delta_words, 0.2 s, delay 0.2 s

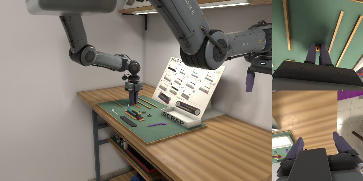R 466 228 780, 0 100 0, 51 0 -86, 94. L -13 424 1235, 0 100 0, 87 1 50, 16. Base. Camera 452, 0 28 96, 100 0 0

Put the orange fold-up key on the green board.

R right 0 L down 1 tipaway 0 open 12 B500500500
